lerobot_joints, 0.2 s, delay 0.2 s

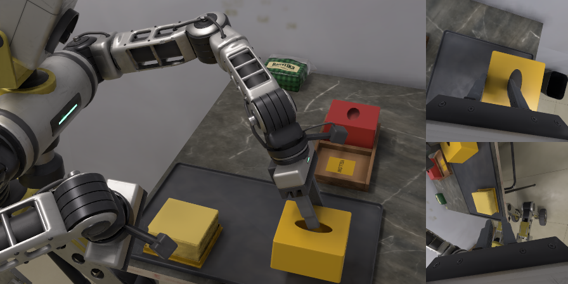R joints 146 82 -126 119 -45 78 39, 333 -234 170, 2 62 -79, -3 -78 -62, 20. L joints 108 3 -104 65 -89 73 -120, 583 -27 107, 41 -2 -91, -6 -100 0, 45. Torso joints 229. Base. Camera 594 -834 756, -20 82 -54, 97 24 1
{"right_j1.pos": 145.7, "right_j2.pos": 81.7, "right_j3.pos": -126.5, "right_j4.pos": 119.2, "right_j5.pos": -44.9, "right_j6.pos": 78.3, "right_j7.pos": 39.3, "right_grip.pos": 18, "left_j1.pos": 108.1, "left_j2.pos": 2.7, "left_j3.pos": -104.4, "left_j4.pos": 65.3, "left_j5.pos": -88.9, "left_j6.pos": 72.8, "left_j7.pos": -119.8, "left_grip.pos": 41, "t1.pos": 229.3, "forward.pos": 0.0, "left.pos": 0.0, "turn_left.pos": 0.0}

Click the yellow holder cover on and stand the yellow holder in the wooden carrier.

{"right_j1.pos": 145.7, "right_j2.pos": 81.7, "right_j3.pos": -126.5, "right_j4.pos": 119.2, "right_j5.pos": -44.9, "right_j6.pos": 78.3, "right_j7.pos": 39.3, "right_grip.pos": 18, "left_j1.pos": 117.4, "left_j2.pos": 12.4, "left_j3.pos": -103.6, "left_j4.pos": 96.1, "left_j5.pos": -87.7, "left_j6.pos": 74.5, "left_j7.pos": -101.4, "left_grip.pos": 34, "t1.pos": 229.4, "forward.pos": 0.0, "left.pos": 0.0, "turn_left.pos": 0.0}
